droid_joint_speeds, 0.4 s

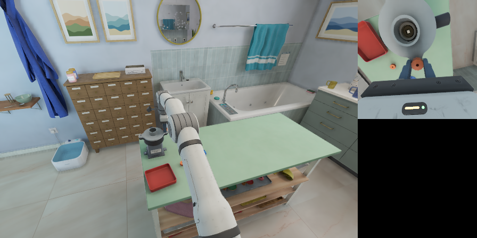R joints -4 61 43 0 76 -79, 796 54 1001, 0 0 -100, 99 -12 0, 29. Torso joints 547. Camera 11 131 1598, 81 -18 -55, -21 -98 0

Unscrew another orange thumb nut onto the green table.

[0.00, -0.02, 0.04, 0.00, -0.03, -2.10, 1.00, 0.000]
